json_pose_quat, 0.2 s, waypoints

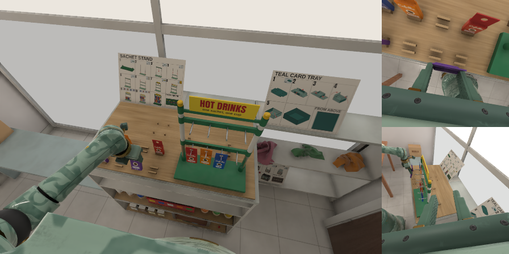R 460 -383 585, 38 84 -40, 90 -22 39, 31. L 394 321 142, 25 1 -97, 3 -100 0, 47. Base. Head 12 50. Camera 89 16 774, 63 13 -77, 21 -98 0
{"right": {"position": [0.460, -0.383, 0.585], "rotation": [0.191, -0.588, -0.594, -0.514], "gripper": 0.031}, "left": {"position": [0.394, 0.321, 0.142], "rotation": [0.002, -0.992, -0.012, -0.124], "gripper": 0.047}, "base": [0.000, 0.000, 0.000], "head": [0.209, 0.871]}

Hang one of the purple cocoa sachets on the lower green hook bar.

{"right": {"rotation": [0.191, -0.589, -0.595, -0.513]}, "left": {"position": [0.385, 0.217, 0.162], "rotation": [0.000, -0.998, -0.014, -0.058], "gripper": 0.042}, "head": [0.200, 0.869]}
